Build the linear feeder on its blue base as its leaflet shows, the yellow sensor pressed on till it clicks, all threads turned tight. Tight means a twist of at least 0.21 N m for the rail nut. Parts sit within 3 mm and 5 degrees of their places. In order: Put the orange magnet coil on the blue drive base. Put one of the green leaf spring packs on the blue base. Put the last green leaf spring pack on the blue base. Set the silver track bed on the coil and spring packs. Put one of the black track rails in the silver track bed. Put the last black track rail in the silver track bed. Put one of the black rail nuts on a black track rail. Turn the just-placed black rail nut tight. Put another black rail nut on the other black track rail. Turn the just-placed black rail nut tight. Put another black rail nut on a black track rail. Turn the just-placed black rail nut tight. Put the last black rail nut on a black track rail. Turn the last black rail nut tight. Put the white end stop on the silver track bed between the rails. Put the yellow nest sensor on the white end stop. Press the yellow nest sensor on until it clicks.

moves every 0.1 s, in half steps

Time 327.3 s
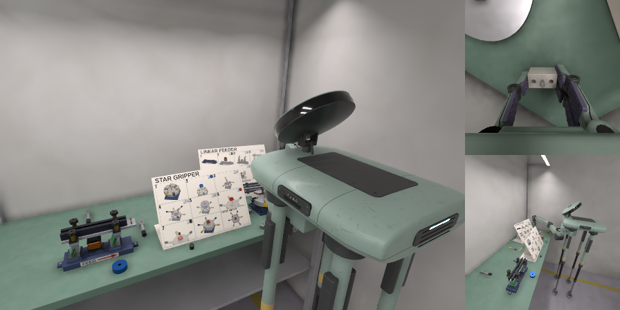C520 R589673624500600500406500535046e602629536

R500500500500500500490
R500500500500500500490
R500500500500500500490
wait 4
R498492501
R497480497
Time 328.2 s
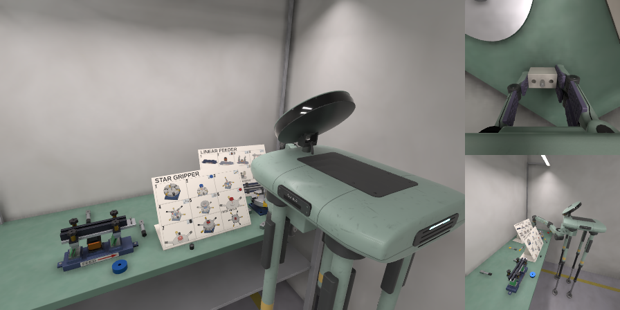C520 R589673624500600500406500535045e602629536

R492460486506500500500
R486444475514498498500
R478432461525494495500e569472444
R472430448534490494500
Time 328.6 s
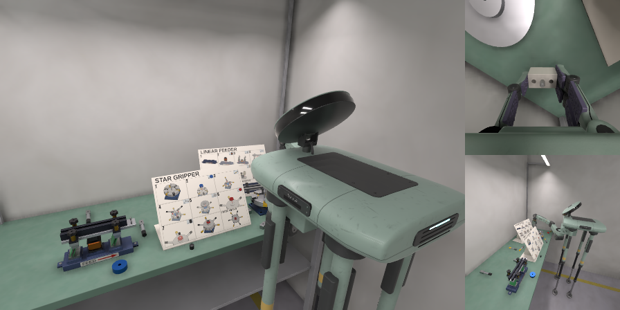C520 R586662619503599511406499533045e611625530

R467430431539482491500
R465434418538472489500
R457442413529462485500
R450452408512452486500e535482448
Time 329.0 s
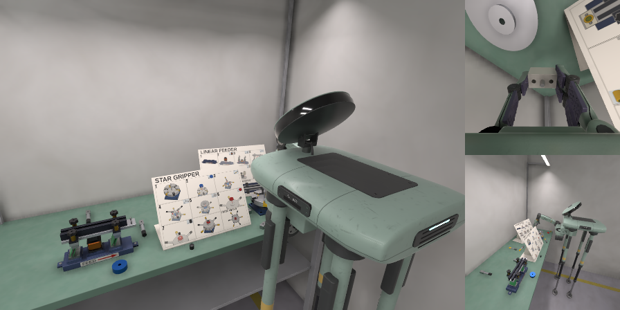C520 R578648603507592539401501514045e626622512

R438460416502448485500e514474471
R428468432496450487500e495476497
R431476451497460488500
R448482472500472492500
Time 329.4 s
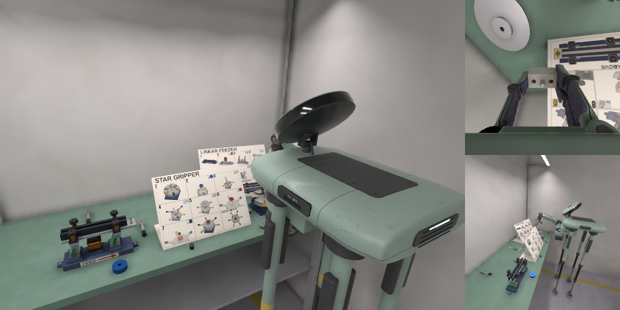C520 R564641588502591541403511480045e628618509

R469488486501484496500
R486496496
hold
hold
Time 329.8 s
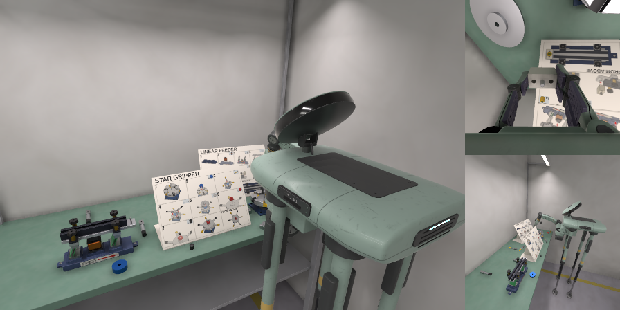C520 R560640586501591541405514473045e626617510

hold
B499502498
B495508494
B489515488
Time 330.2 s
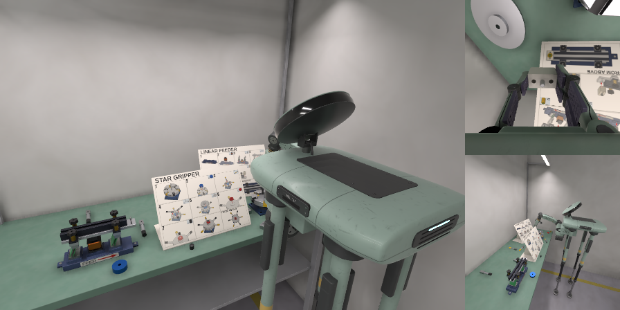C520 R561640586502591541404513474045e626617509

B484522482
B480528477
B477534473
B473538469
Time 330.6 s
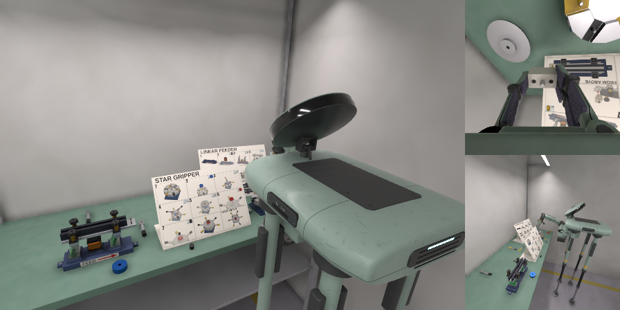C520 R566640572505591541403513481045e626617493

B472540467
B471541466
B472541466
B474539468
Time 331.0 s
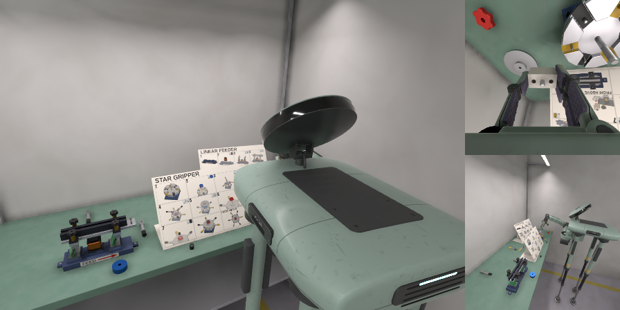C520 R572640554509591540401513491045e624617470

B476535471
B478531475
B482525479
B487519484
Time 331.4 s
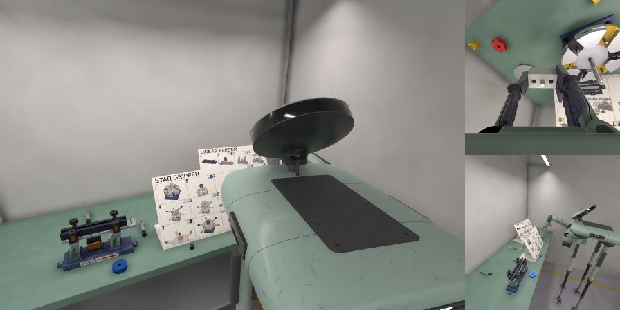C520 R575640540512591540401513498045e621617452

B492511490
hold
hold
hold
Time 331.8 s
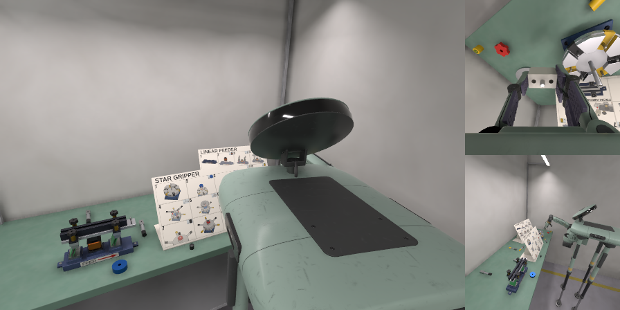C520 R576640539512591539401513500045e620617448

hold
hold
hold
R498500499
R486498494500498500500
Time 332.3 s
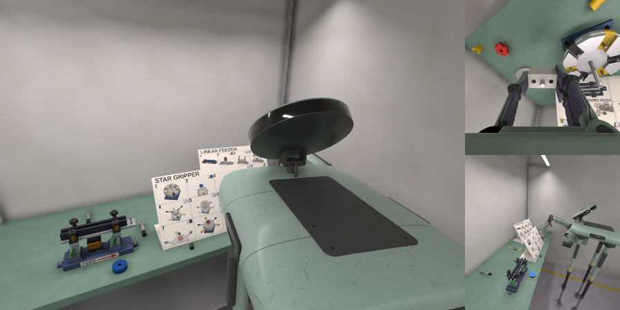C520 R576640539512591539401513499045e620617448

R471494486499494498500
R445490470497488497500
R422486456495482497500e488478514
R406484449493476498500e485476519
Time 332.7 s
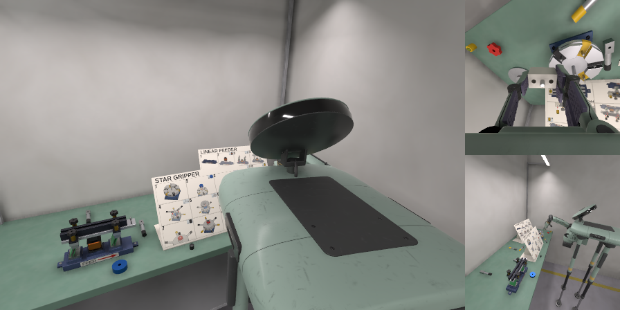C520 R565638533511591539402515491045e618615450

R399486442492472500500e482478524
R398488438490468501500e481482528
R399488434490466501500
R397488433490464501500
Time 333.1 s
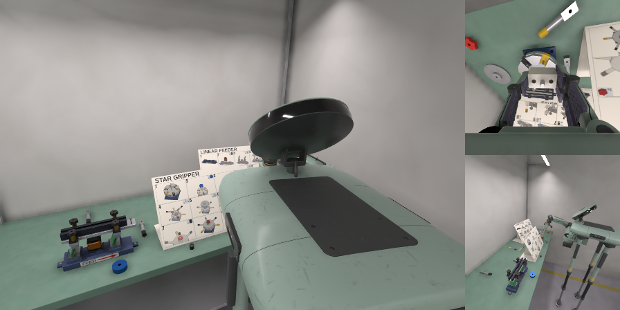C520 R544635520503594535406515469045e614610456

R399490434490464501500e469482543
R400492436489462499500e462476547
R399490434489460497500e455474551
R399490434487460498500e446474558
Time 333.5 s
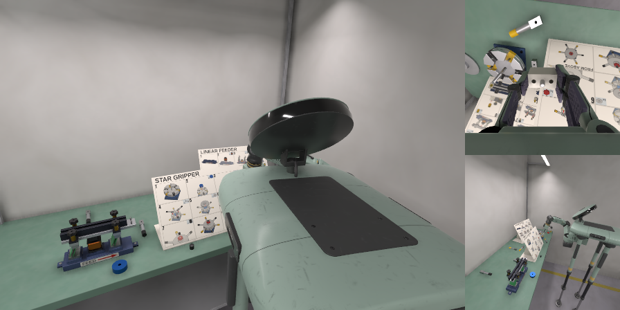C520 R523633507496596528418513444045e607605466

R399492434487458498500e439476560
R397492435491456497500e432474560
R398492438493456498500e427474555
R394490440496456501500e420474553
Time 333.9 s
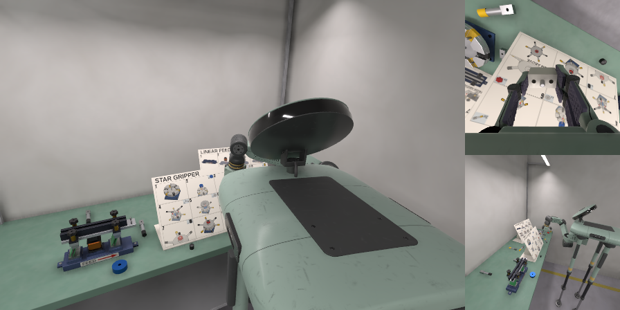C520 R501632493492598520440511421045e592599478

R393490440501456502500e414482555
R394492444506456505500e403504566
R394492446506456507500e401508561
R392494453509456508500e398508551
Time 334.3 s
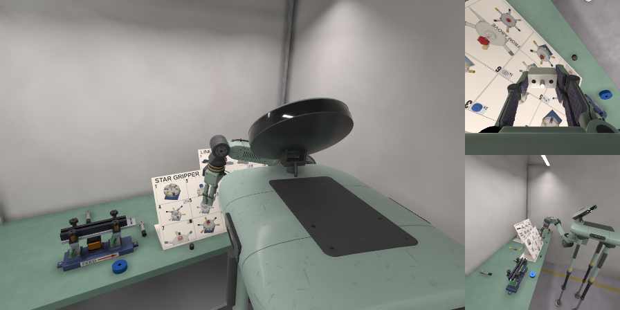C520 R481630482485597518464512407045e572598490

R390494453509456510500e389516548
R387496456509458510500e388512537
R384496461509460508500e388504525
R386498467511460507500e382520523
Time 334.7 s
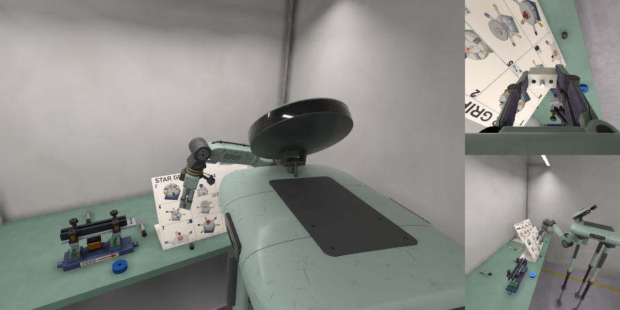C520 R455629472474595518497518402045e549599498

R385500470507462504500e382522516
R384504476503466495500e383508499
R384506480498466486500e376498483
R385510486495470475500e366498469
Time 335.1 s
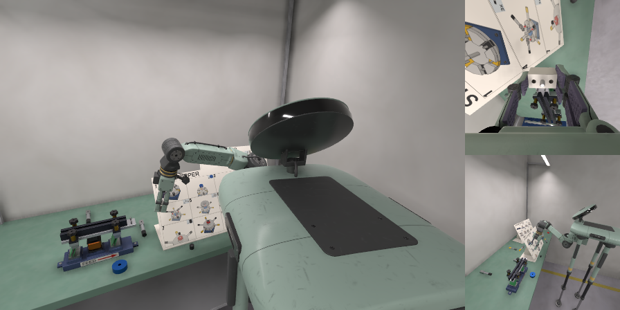C520 R430630466474596512524519405045e522601498

R387512492490474467500e355502453
R393516496490478467500e360508441
R402520500490482472500e375512437
R430520502495488483500e416504448
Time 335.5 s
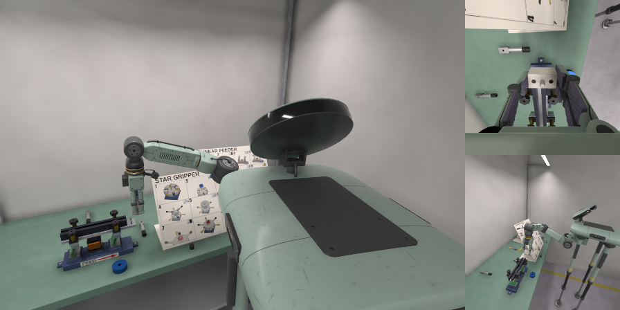C520 R408633465496600501543503410045e492602487

R457518504498494492500e453502468
R483514505499498498500e485504490
R495514504
R499512502
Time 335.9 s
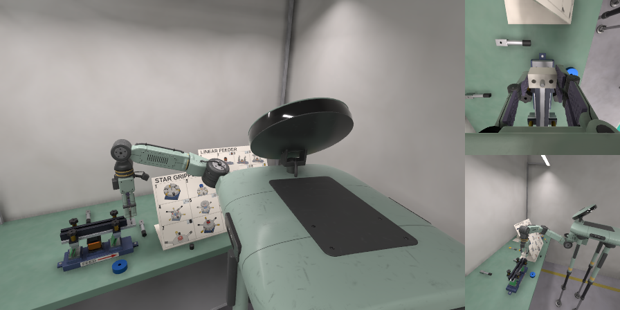C520 R402636465500600500546500411045e486603483

R501506502
R501502502
hold
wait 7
R500502500
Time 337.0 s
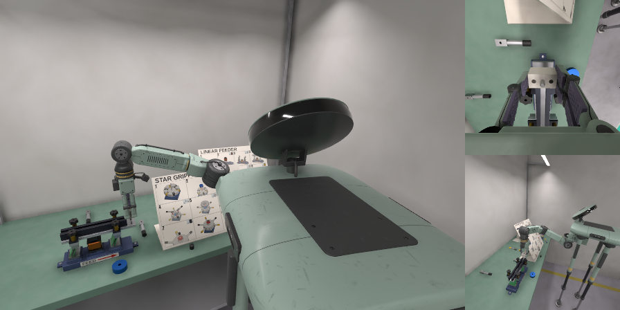C520 R402637465500600500545500411045e486604483

R499504498
R499508498
R499512498502498499500
R500514500
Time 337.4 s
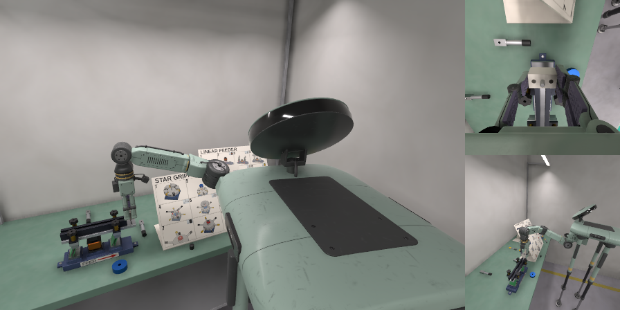C520 R402639465500600500546500411045e486604483

R500512500
R500512500
R500512500
R500510500
